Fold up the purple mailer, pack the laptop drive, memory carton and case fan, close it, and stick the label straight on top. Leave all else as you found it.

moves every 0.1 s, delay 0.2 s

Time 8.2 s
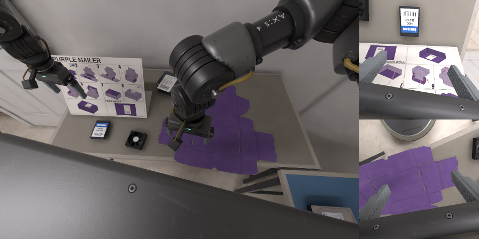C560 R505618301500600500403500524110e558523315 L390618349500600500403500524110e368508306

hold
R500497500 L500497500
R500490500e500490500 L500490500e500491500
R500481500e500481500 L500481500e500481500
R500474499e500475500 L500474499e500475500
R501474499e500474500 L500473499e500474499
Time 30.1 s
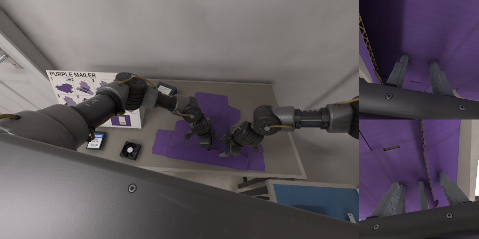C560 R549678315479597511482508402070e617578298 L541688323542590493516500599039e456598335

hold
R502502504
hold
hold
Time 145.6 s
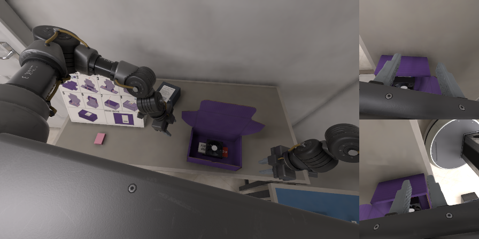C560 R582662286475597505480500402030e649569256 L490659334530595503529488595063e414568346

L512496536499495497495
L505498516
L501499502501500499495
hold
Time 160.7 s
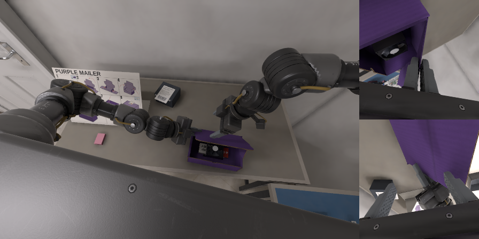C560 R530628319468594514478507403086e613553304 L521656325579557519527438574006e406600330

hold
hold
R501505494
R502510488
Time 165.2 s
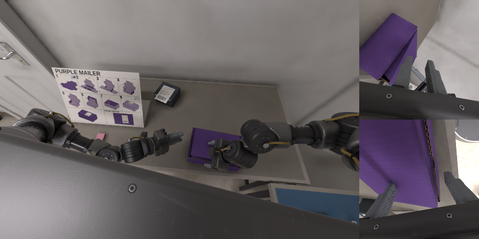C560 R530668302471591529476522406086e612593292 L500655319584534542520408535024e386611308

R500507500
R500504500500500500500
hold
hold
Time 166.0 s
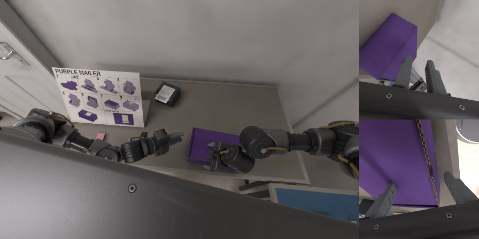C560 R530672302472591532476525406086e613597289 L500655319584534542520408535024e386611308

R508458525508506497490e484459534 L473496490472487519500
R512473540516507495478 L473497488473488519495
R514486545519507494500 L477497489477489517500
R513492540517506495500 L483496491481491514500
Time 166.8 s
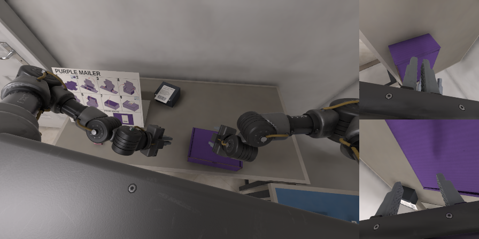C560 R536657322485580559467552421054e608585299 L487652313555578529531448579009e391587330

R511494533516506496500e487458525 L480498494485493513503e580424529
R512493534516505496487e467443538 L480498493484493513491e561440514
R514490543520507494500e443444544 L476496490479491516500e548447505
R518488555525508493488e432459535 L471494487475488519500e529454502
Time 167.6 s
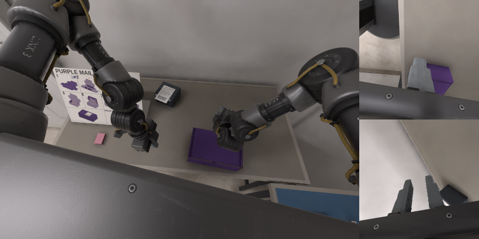C560 R547651356508539592467588465024e586564315 L473650306522597497520498598000e430542349

Re499505499
R500500499501501500500 L500499499
hold
hold
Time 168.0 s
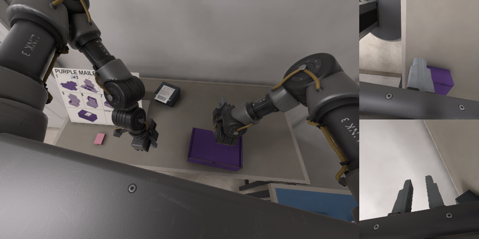C560 R549649363512526596468593479024e578568316 L472649306520598496520500598000e430540349

hold
hold
hold
R500500499
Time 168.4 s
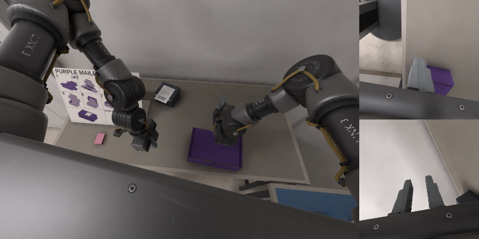C560 R549649363513525596468593480024e579568315 L472649306520598496520500598000e431540349

R500501499
hold
hold
hold
B500500502
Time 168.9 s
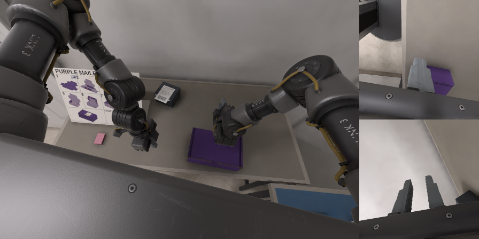C560 R550649363513525596468593480024e579569315 L472649306520598496520500598000e431540349

B500500511
B500500525
R498499500 B500500541
B500500554
R497499501 L497500500 B500500564
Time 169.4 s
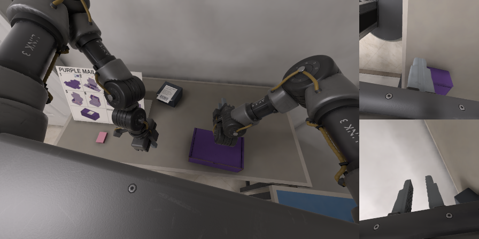C560 R549649363513525596468593480024e578569316 L472649306520598496520500598000e430540349

R498500500 B500500570
L499500499 B500500574
B500500575
B500500570
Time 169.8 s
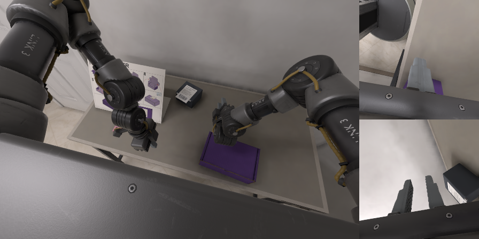C560 R549649363513525596468593480024e579569315 L472649306520598496520500598000e430540349

B500500563
B500500553
B500500541
L502500500 B500500526
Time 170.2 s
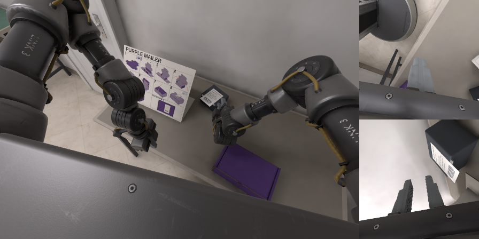C560 R549649363513525596468593480024e579569315 L472649306520598496520500598000e430540349

R503500499
hold
hold
hold
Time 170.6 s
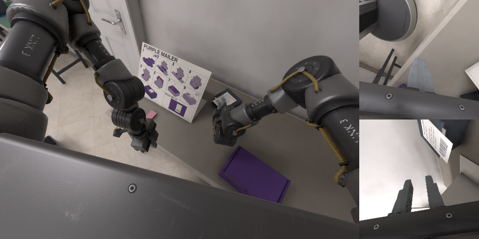C560 R549649363513525596468593480024e579569315 L472649306520598496520500598000e431540349

L500500500
hold
hold
hold
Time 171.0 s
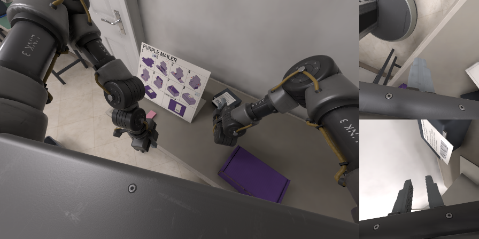C560 R549649363513525596468593480024e578569315 L472649306520598496520500598000e430540349

R495511500498510496500
R491521501496521491500
R495530501495526489500
R500531502497520490500
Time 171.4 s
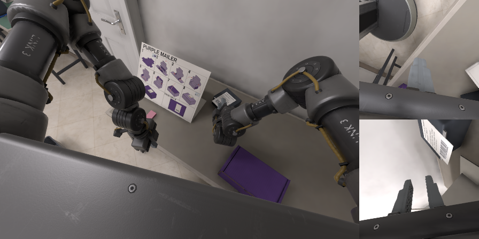C560 R548650363516525595469593481024e580572314 L472649306520598496520500598000e431540349

R500532504499513492500
R499531506500509494500
R499525506500506496500
R500515503
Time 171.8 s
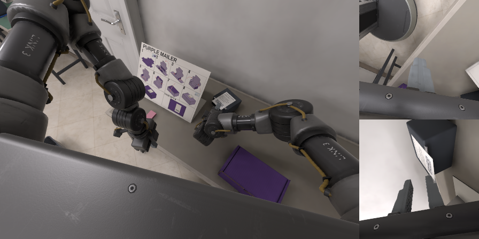C560 R547662364545526586476596484024e577597305 L472649306520598496520500598000e430540349

hold
hold
hold
R506503510
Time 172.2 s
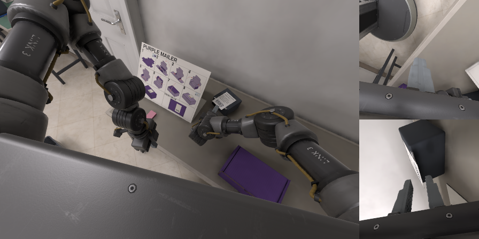C560 R547669366550524583479597485024e570602303 L472650306520598496520500598000e431540349

R511506519
R512505520
R508503514
R505501507
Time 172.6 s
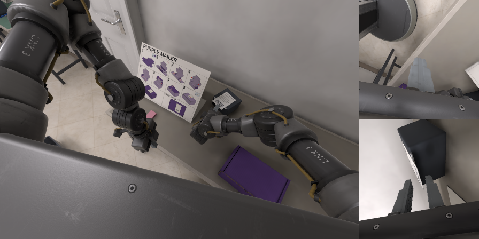C560 R550670369550524583479597485024e569601304 L472649306520598496520500598000e431540349

hold
R500500500
R500500500500500500492
hold
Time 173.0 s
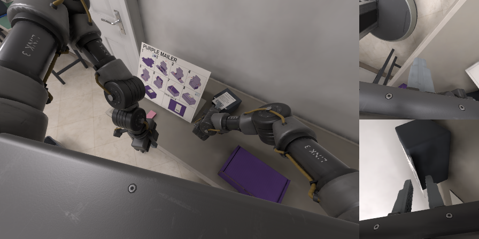C560 R552671373550524583479597485024e568600305 L472649306520598496520500598000e431540349

hold
R500500500500500500493
hold
R500500500500500500497
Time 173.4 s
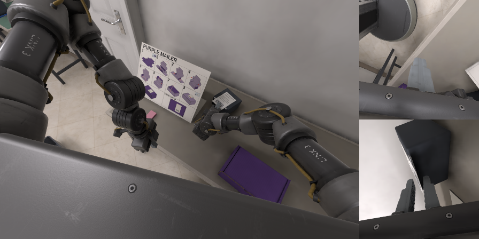C560 R552671373550524583479597485016e568600305 L472650306520598496520500598000e431540349

hold
R500501500500500500497
hold
hold
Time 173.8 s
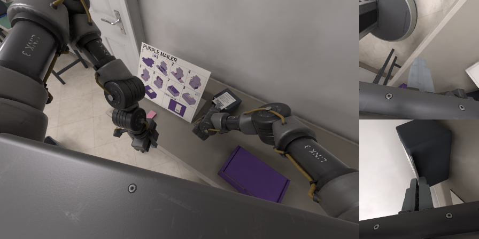C560 R552670373550523583479597485003e568600305 L472649306520598496520500598000e431540349

hold
hold
R500497499500500500500
R499487498501500499500
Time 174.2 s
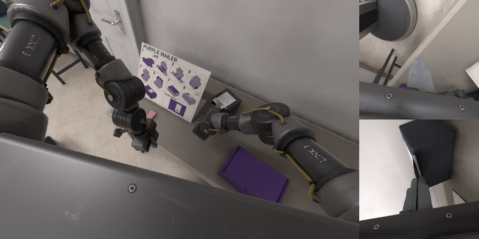C560 R552669374551521583481597487000e567600305 L472650306520598496520500598000e431541350

R498475496502500498500
R496468493502498499500
R495464491502493499500
R497465491503487500500
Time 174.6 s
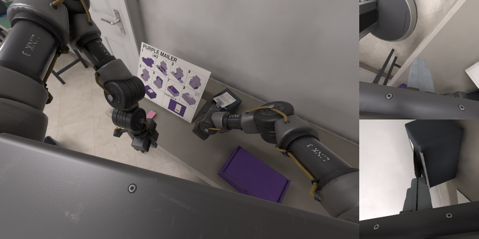C560 R551665372551519584483598488000e569598305 L472650305520598496520500598000e430540348

R498469490505478502500
R500473490505473503500
R503483493503480502500
hold
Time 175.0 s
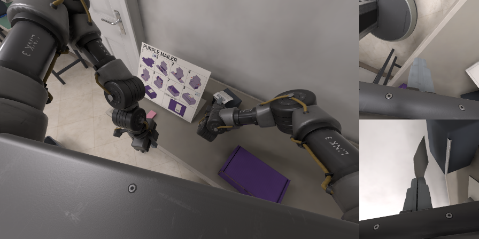C560 R550652369537516592484598490000e579587310 L472649306520598496520500598000e431540349

R500499499
hold
hold
hold
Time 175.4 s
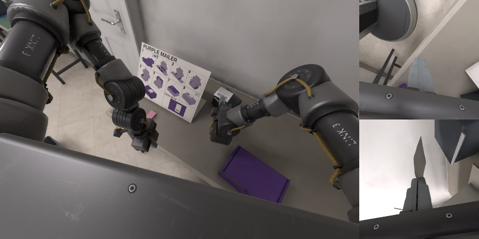C560 R550648367519514597484598489000e577574315 L472649306520598496520500598000e431540349

hold
B500500494
B500500482
B500500468
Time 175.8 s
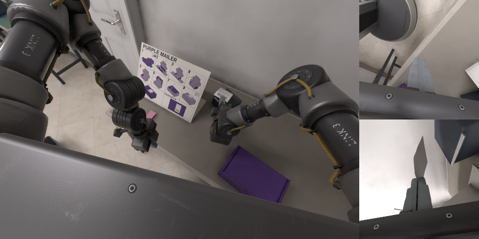C560 R550648367520514597484598489000e577574314 L472649306520598496520500598000e430540349

R503500499 B500500456
R504500499 L503500500 B500500445
B500500436
R501500499 B500500429
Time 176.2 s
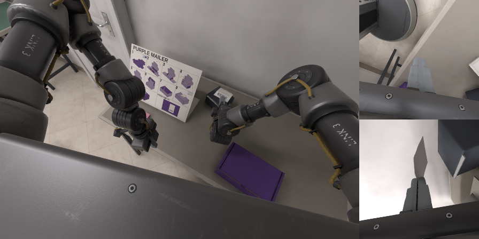C560 R551648367520514597484598489000e578574314 L472650306520598496520500598000e431540349

B500500426
B500500422
B500500422
B500500424
